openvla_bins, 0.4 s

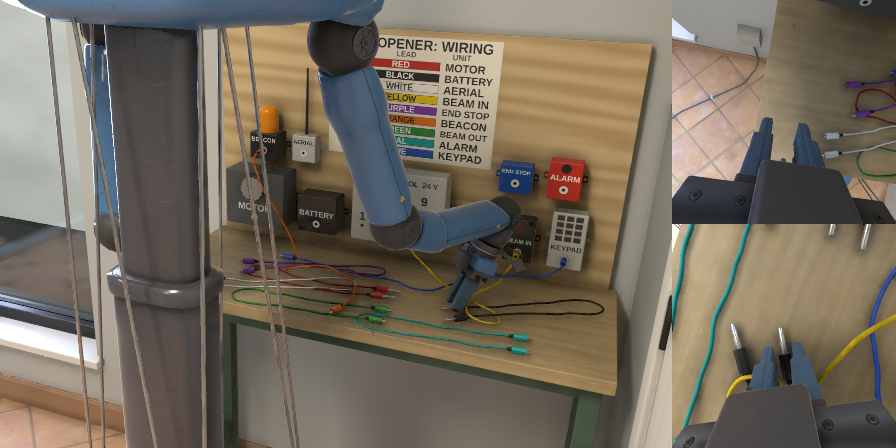R 267 172 1547, -41 88 24, -18 -34 92, 19. L -396 -63 1661, 11 75 65, 94 14 -32, 26. Base. Camera 699, 3 -94 -34

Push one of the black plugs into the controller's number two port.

134 130 130 128 128 128 50 128 128 128 128 128 128 70 128 128 128
